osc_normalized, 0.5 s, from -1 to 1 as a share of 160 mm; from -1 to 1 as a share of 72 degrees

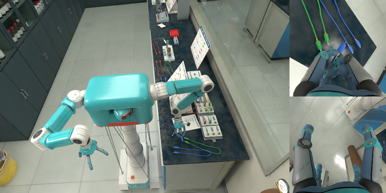R 401 -120 1290, 0 0 -100, 0 100 0, 126, tips 0 -73 123, 72 0 123, 0 72 123, -72 0 123. L 111 420 920, 57 14 -81, 81 5 58, 0, tips 0 -17 96, 8 0 124, 0 16 70, -7 0 124. Base. Camera 849 227 2226, -67 -5 -74, 3 100 -8

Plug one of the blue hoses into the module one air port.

[0.000, 0.000, 0.000, 0.000, 0.000, 0.000, -1.00, 0.000, 0.000, 0.000, 0.000, 0.000, 0.000, 0.000, 0.000, 0.000, 0.000, 0.000, 0.000, 0.393, 0.697, 0.057, 0.004, 0.113, 0.055, 1.00, 0.000, 0.000, 0.000, 0.000, 0.000, 0.000, 0.000, 0.000, 0.000, 0.000, 0.000, 0.000, 0.000, 0.000, 0.000]
